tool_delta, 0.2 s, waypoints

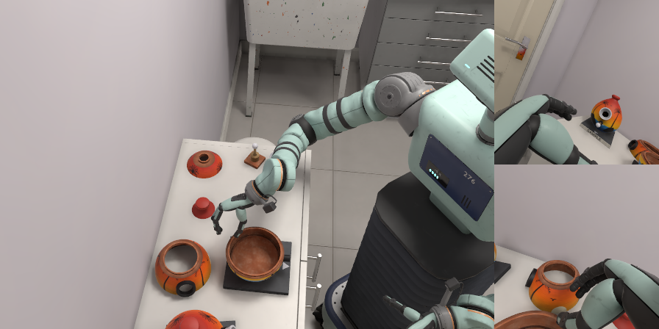R -50 1060 627, -16 86 -49, -97 -3 25, 31, tips 13 17 104, 18 61 105, 4 61 105. L 291 1041 401, -84 26 47, 51 11 85, 81, tips 13 10 103, 18 -89 104, 3 -89 105. Base. Camera 1188, 0 78 62, 100 0 0

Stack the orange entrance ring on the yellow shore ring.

R506505501507488487501t500500500i500500500m500500500 L500500500 B500500500
